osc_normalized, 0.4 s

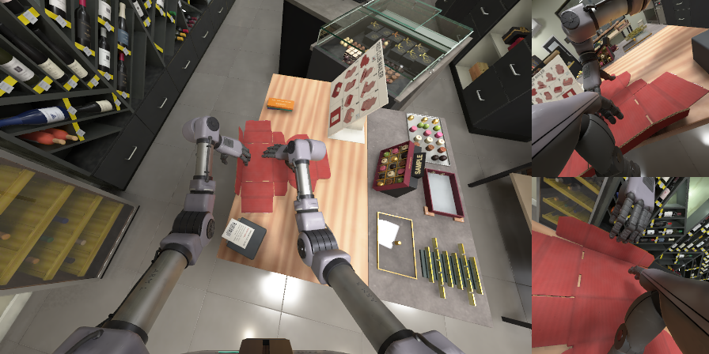R 603 -77 920, -1 -3 -100, 54 84 -3, 96, tips 16 -37 107, 30 143 97, 5 151 105, -20 144 98, -44 122 85. L 592 131 972, 0 0 -100, -1 100 0, 75, tips 16 -3 125, 25 -92 126, 5 -94 125, -15 -93 122, -38 -94 107. Base. Head 0 66. Camera 219 0 1652, 41 0 -91, 0 -100 0

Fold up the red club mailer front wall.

[-0.010, -0.011, 0.007, 0.000, -0.004, 0.001, -1.00, 0.000, 0.000, 0.000, 0.000, 0.000, 0.000, 0.000, 0.007, -0.007, 0.000, 0.000, 0.000, 0.001, -0.005, 0.000, -0.002, -0.004, 0.002, 0.000, 0.000, 0.000, -0.29, -0.006, -0.019, 0.000, -0.004, 0.047, 0.000, 0.000, 0.037, 0.000, 0.003, 0.035, 0.000, 0.005, 0.036, 0.009, 0.000, 0.000, 0.000, 0.000, 0.000]
